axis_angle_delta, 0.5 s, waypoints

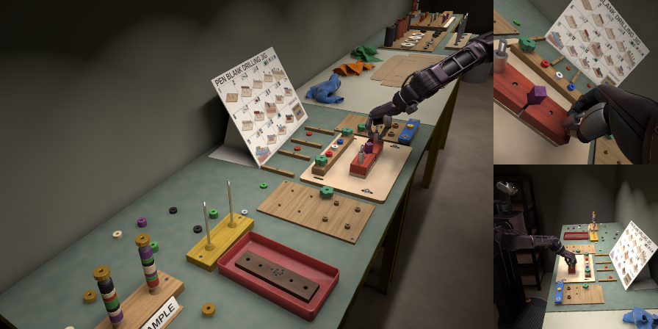R 516 -99 62, 4 2 -100, 96 28 5, 9, tips 13 28 104, 20 50 105, 6 49 105, -8 36 47, -18 35 43. Base. Camera -28 862 588, 67 -55 -51, -65 -76 -5

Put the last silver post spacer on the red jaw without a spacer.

position: 0.0 0.0 0.6; gripper: 1.4; thumb: 0.0 -0.4 0.0; index: 0.0 0.3 0.0; middle: 0.0 0.3 0.0; ring: 0.0 0.0 0.0; little: 0.0 0.0 0.0
base: 0.0 0.0 0.0
